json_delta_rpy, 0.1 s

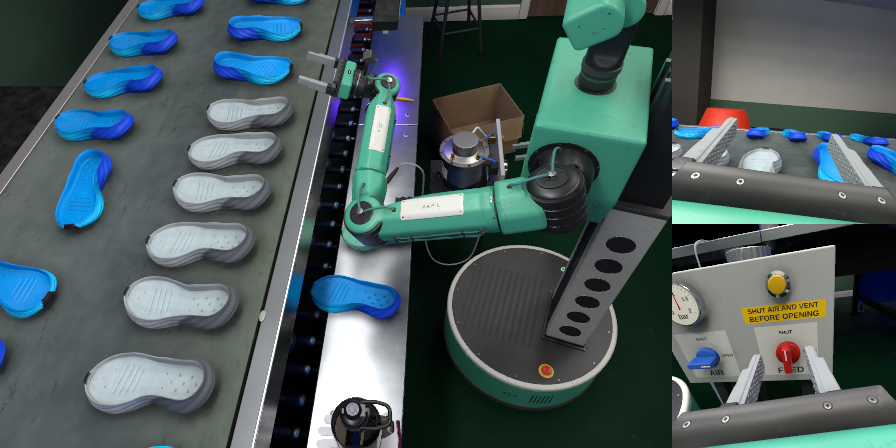R 182 -546 489, 93 37 -9, 37 -93 4, 50. L 720 22 1172, 93 21 32, 25 -96 -9, 110. Base. Camera 151 981 1920, 32 -53 -78, -92 -38 -11

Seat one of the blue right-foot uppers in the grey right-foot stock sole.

{"right": {"position": {"x": -3.8, "y": -3.4, "z": 25.3}, "rotation": {"roll": -1.3, "pitch": 3.4, "yaw": 4.5}}, "left": {"position": {"x": -7.6, "y": -11.0, "z": 5.7}, "rotation": {"roll": 5.2, "pitch": -4.5, "yaw": -0.8}}}
